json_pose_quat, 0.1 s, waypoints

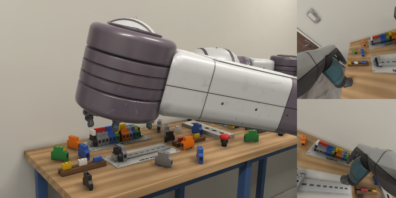R 823 286 109, 3 2 -100, 99 -12 3, 33, tips 21 21 153, 22 94 155, 8 55 92. L 637 527 178, 0 1 -100, -80 -60 -1, 40, tips 21 -17 153, 21 -100 155, 9 -55 92. Camera -262 860 451, 86 -46 -20, -47 -88 2
{"right": {"position": [0.823, 0.286, 0.109], "rotation": [0.004, 0.748, 0.663, 0.017], "gripper": 0.033, "thumb": [0.021, 0.021, 0.153], "index": [0.022, 0.094, 0.155], "middle": [0.008, 0.055, 0.092]}, "left": {"position": [0.637, 0.527, 0.178], "rotation": [0.004, -0.895, 0.445, -0.001], "gripper": 0.040, "thumb": [0.021, -0.017, 0.153], "index": [0.021, -0.100, 0.155], "middle": [0.009, -0.055, 0.092]}}

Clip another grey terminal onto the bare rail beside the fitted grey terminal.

{"right": {"position": [0.901, 0.145, 0.100], "rotation": [0.013, 0.832, 0.554, 0.010], "thumb": [0.022, 0.021, 0.153], "index": [0.022, 0.095, 0.155]}, "left": {"position": [0.641, 0.372, 0.120], "rotation": [-0.003, -0.895, 0.447, 0.000], "thumb": [0.021, -0.016, 0.153], "index": [0.021, -0.099, 0.155], "middle": [0.009, -0.055, 0.093]}}
